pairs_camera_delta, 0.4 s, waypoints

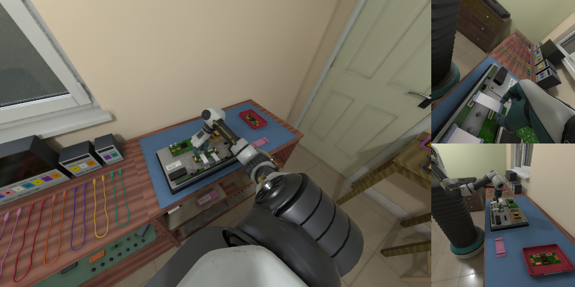R -79 53 776, 0 69 72, -86 36 -35, 11, tips 15 29 124, 16 64 125, 7 45 63, -10 43 56, -22 42 51. Base. Head -46 46. Camera 713, 0 -69 -72

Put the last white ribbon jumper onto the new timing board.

position x=+2 y=+12 z=+12 rotation rx=-0.2 ry=+0.0 rz=+0.0 grip=-11 thumb thumb_x=+2 thumb_y=+19 thumb_z=-6 index index_x=+2 index_y=-19 index_z=-6 middle middle_x=+0 middle_y=+0 middle_z=+0 ring ring_x=+0 ring_y=+0 ring_z=+0 little little_x=+0 little_y=+0 little_z=+0 | base forward=+0 left=+0 turn_left=+0.0
